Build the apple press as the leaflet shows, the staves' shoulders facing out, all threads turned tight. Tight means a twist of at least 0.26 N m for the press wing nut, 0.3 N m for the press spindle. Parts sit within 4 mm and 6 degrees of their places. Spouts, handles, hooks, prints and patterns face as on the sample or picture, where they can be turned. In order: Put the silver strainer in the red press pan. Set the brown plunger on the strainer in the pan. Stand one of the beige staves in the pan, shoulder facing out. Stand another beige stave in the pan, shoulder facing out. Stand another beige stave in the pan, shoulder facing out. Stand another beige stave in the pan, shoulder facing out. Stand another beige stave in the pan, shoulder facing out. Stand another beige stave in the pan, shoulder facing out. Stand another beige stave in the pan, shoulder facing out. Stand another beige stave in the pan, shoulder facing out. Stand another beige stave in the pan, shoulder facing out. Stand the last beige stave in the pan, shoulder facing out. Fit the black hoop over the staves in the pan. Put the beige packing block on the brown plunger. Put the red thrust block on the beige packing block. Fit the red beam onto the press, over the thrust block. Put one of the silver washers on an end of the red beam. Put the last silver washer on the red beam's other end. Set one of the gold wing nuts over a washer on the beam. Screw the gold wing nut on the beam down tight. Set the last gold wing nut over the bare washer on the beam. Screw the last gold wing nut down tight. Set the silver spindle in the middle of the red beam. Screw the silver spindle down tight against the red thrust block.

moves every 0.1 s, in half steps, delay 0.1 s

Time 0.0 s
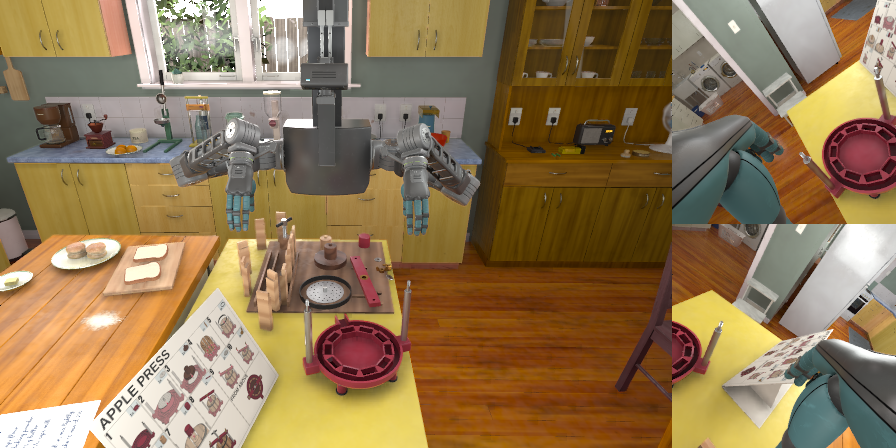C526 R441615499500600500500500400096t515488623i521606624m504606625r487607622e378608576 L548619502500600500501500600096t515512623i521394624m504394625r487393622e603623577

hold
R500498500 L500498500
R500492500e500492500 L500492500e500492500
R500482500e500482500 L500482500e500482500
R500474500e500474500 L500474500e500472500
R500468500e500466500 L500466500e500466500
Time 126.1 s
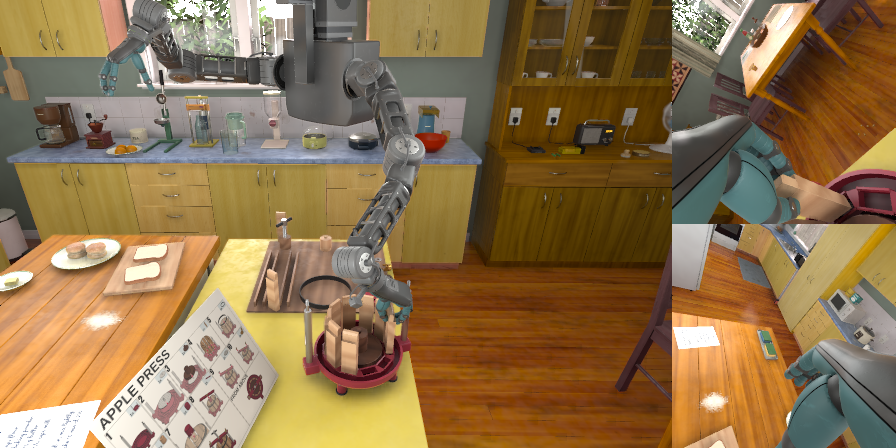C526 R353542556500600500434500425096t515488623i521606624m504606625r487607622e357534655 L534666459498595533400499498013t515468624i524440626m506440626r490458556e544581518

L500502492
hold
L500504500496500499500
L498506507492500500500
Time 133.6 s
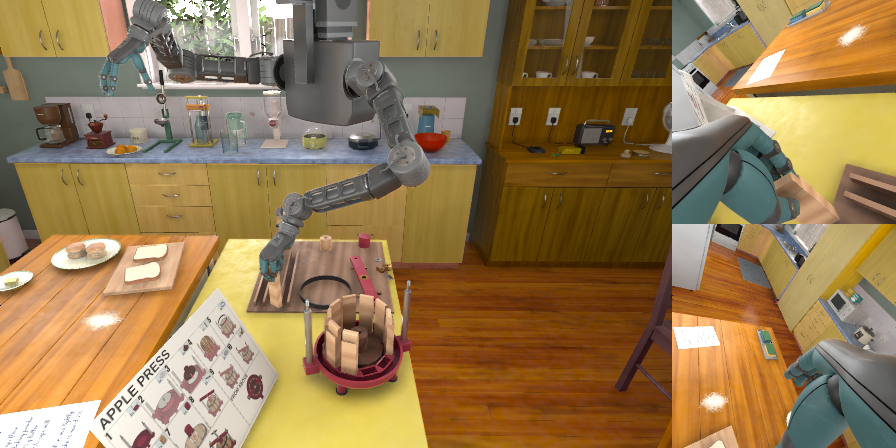C526 R353542556500600500434500425096t515488623i521606624m504606625r487607622e357534655 L452671518500600500561500579013t515468624i524440626m507440625r490460559e550586523

L551432423499460496500
L549434416497458497500r500499498
L551436412497456494500
L549436410497456494500e512464486
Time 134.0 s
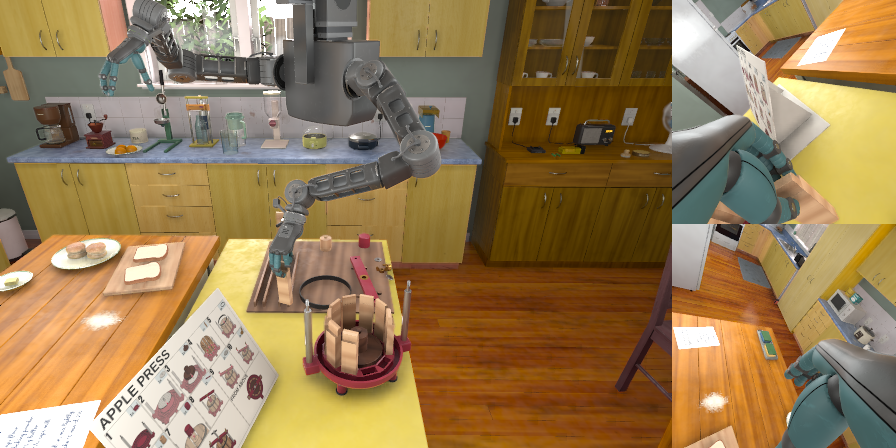C526 R353542556500600500434500425096t515488623i521606624m504606625r487607622e357534655 L463656500503600499535500594013t515468624i524441626m507440625r490458556e557578520

L548436409497456494500e509464486
L550436407499456496500e506470489
L552436410500454494500e504474490
L557436409499454493500e500474489
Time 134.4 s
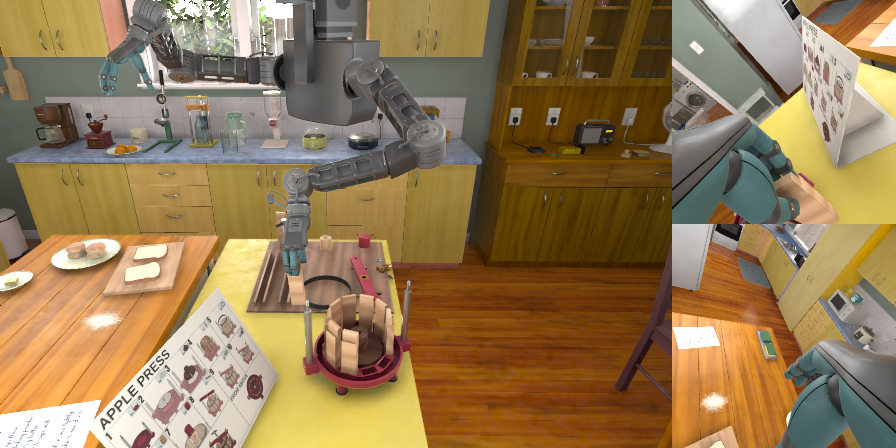C526 R353542556500600500434500425096t515488623i521606624m504606625r487607622e357534655 L474643481507600500502500600013t515468624i524441626m507440625r490458556e559571518

L562440412500454494500
L571450415500452494500
L580464419500448494500
L590476424502446493500
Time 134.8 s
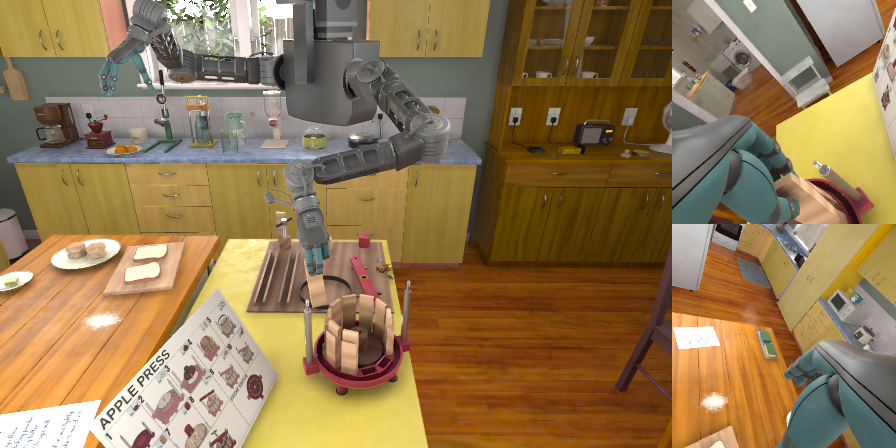C526 R353542556500600500434500425096t515488623i521606624m504606625r487607622e357534655 L488631462511599503467500594013t515468624i524441626m507440625r490458556e560566516

L600490434502446493500
L607504446503450494500
L600524465501458496500e510494502
L582542476501466496500
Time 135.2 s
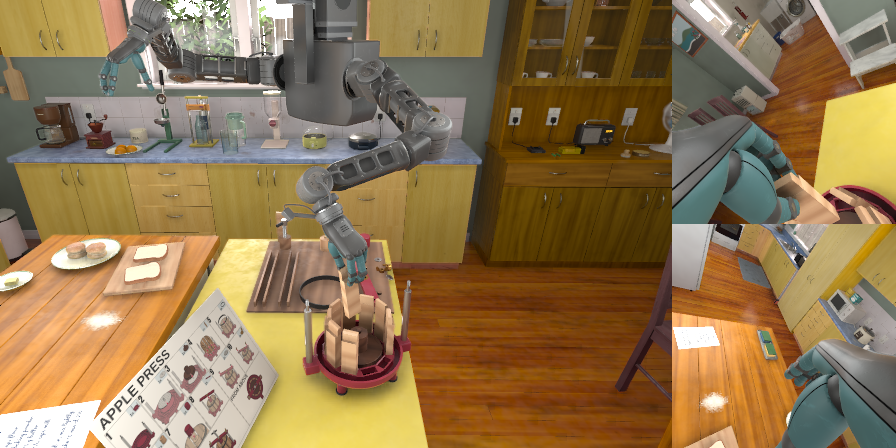C526 R353542556500600500434500425096t515488623i521606624m504606625r487607622e357534655 L510630449512599510434500575013t515468624i524441626m507440625r490458556e560565516

L562562487500476497500
L548580495500484497500
L540582498500488497500
L533576499500488500500
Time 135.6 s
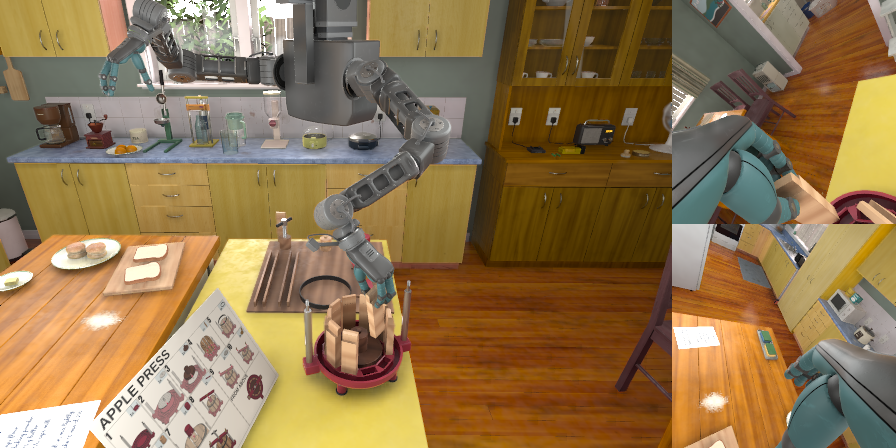C526 R353542556500600500434500425096t515488623i521606624m504606625r487607622e357534655 L523645447512598513422501563013t515468624i524441626m507440625r490458556e561567517

L527560499500492500500
L517542500500494500500
L510522499t502485495r500499500
hold
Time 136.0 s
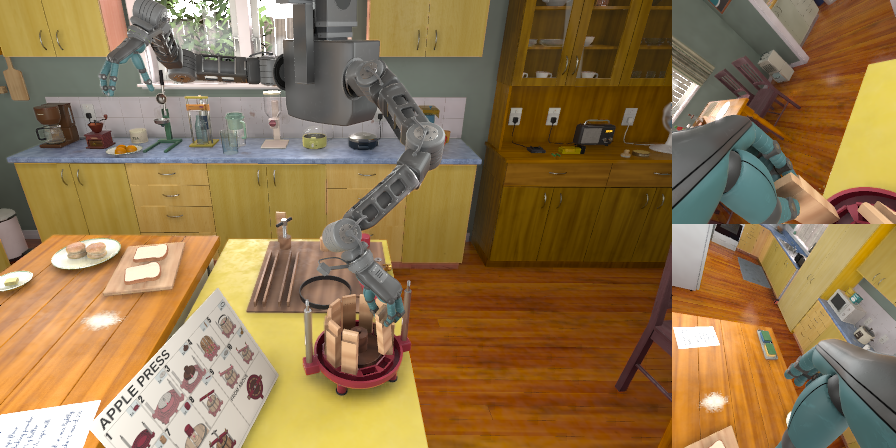C526 R353542556500600500434500425096t515488623i521606624m504606625r487607622e357534655 L528656447511598514418501558013t515468624i524441626m507440625r490458556e558572518

hold
hold
hold
L500510500499498499500
L500520500499496499500
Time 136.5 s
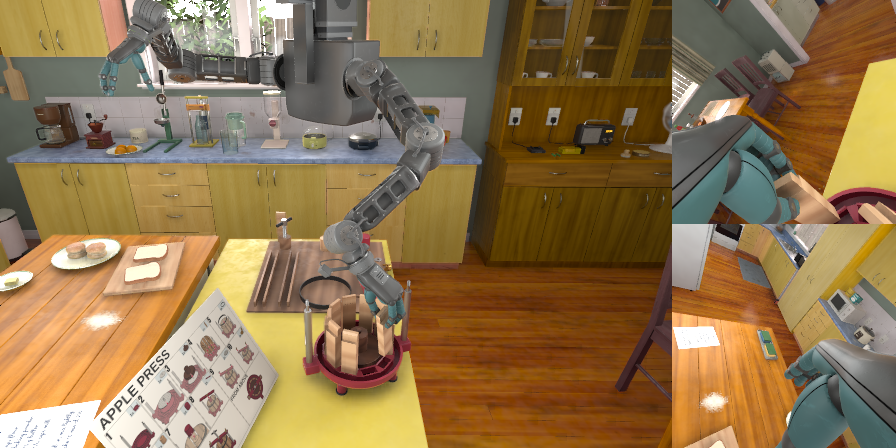C526 R353542556500600500434500425096t515488623i521606624m504606625r487607622e357534655 L528657447511598514418501558013t515468624i524441626m507440625r490457556e558573518

L499528501500494500500
L500526500497494500500
L500524500497496500500
L500520500
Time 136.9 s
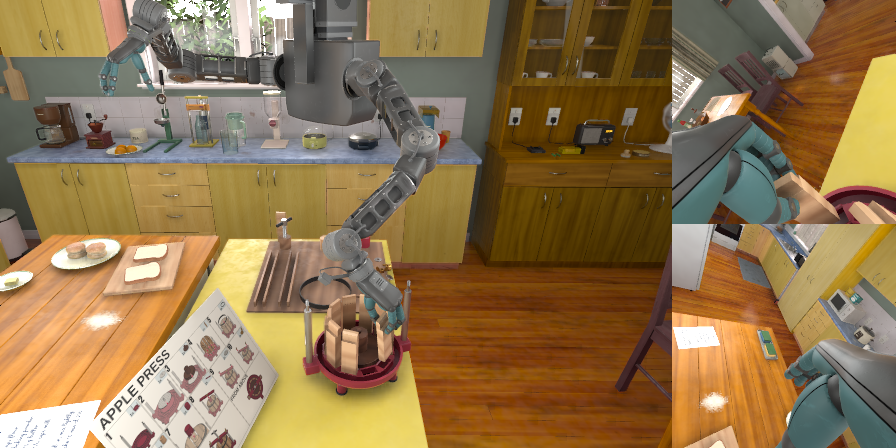C526 R353542556500600500434500425096t515488623i521606624m504606625r487607622e357534655 L528662447511598513416502555013t515468624i524441626m507440625r490457556e555576518

L500516500
L500514500
L500510497
L497504494
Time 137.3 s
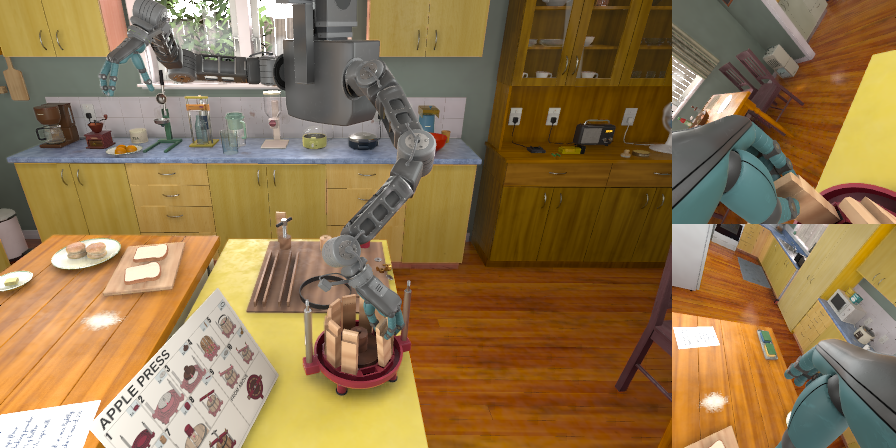C526 R353542556500600500434500425096t515488623i521606624m504606625r487607622e357534655 L528666447511598513416503554013t515468624i524441626m507440625r490457556e553578518

L494502494
L497502494
L501504501496500504500
L507506510490500507500e531488503
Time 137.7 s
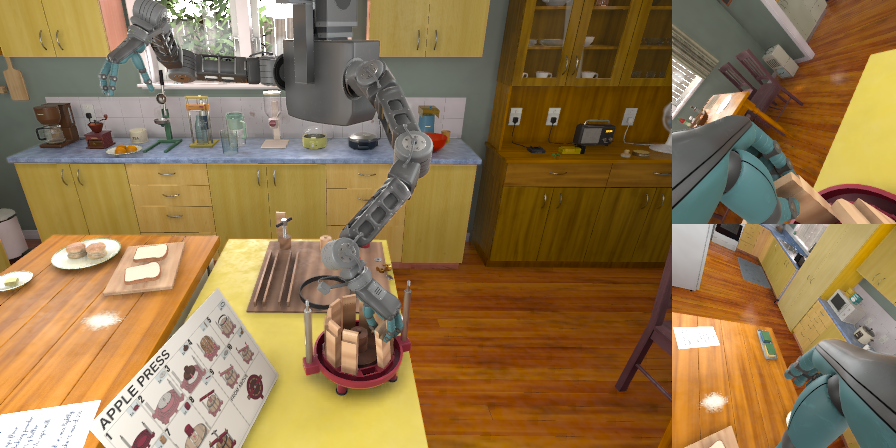C526 R353542556500600500434500425096t515488623i521606624m504606625r487607622e357534655 L527667446511598513416503554013t515468624i524441626m507440625r490457556e551578518

L512508516489500508500
L512510516487500510500
L512514516487500510500
L511514517489500508500
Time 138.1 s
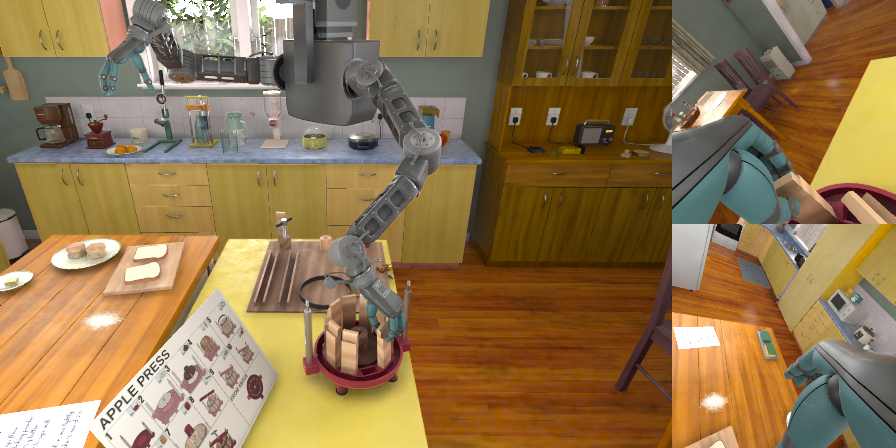C526 R353542556500600500434500425096t515488623i521606624m504606625r487607622e357534655 L529669448505600505416502554013t515468624i524441626m507440625r490457556e558576520

L507508510493500507500
hold
hold
hold
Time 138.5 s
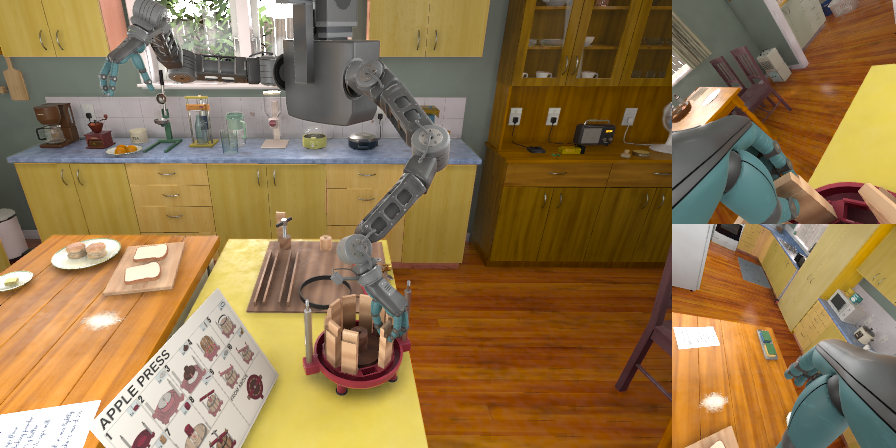C526 R353542556500600500434500425096t515488623i521606624m504606625r487607622e357534655 L531670450501600499416501554013t515468624i524441626m507440625r490457556e563575521

Lt502489497i499506498m499505498
Lt501496499i500502499m500502499
Lt500501500i500499500m500499500
Lt500503500i500497500m500497500
Lt500504500i500495500m500495500
hold
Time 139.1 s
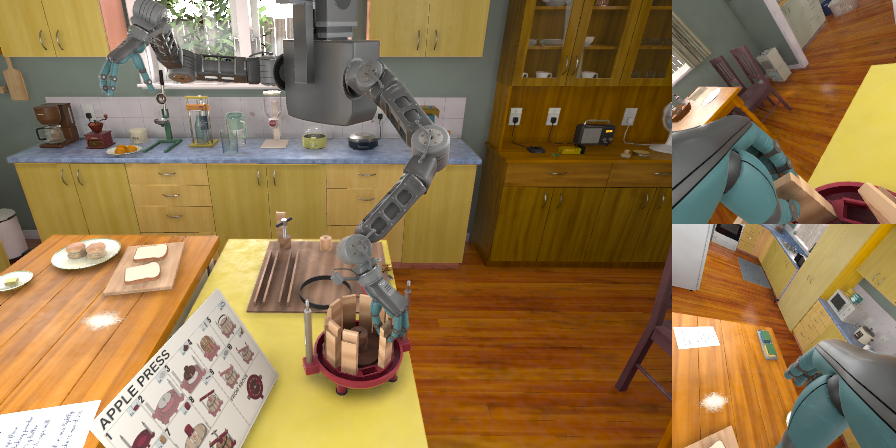C526 R353542556500600500434500425096t515488623i521606624m504606625r487607622e357534655 L531670450501600499416501554017t514470624i524439626m507438625r490457556e563575521

Lt500501500i500496500r500501503
Li500498500r500502506
Lr500503507
L499492501r500501505
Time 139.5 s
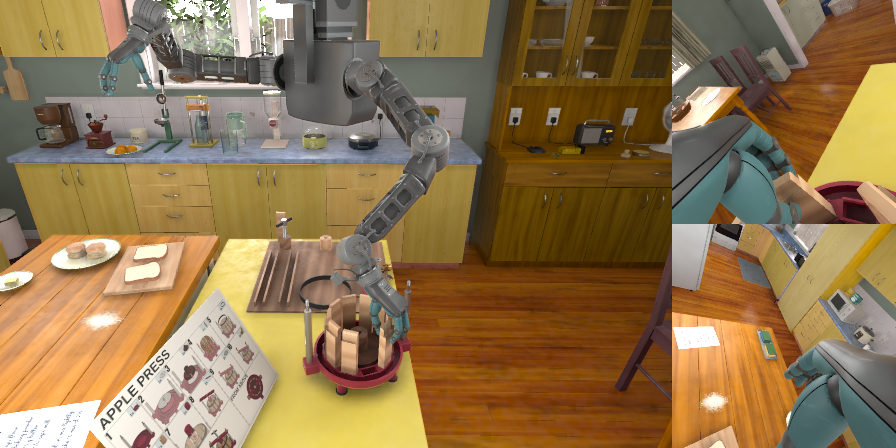C526 R353542556500600500434500425096t515488623i521606624m504606625r487607622e357534655 L531670450501600499416501554023t514472624i524434625m507434625r490458559e563575521

L499482501t501500500i499500500r500500504
L499464501r500500503
L497452506500504500500t500504500i500496500m500496500
L488444522500516500500t500504500
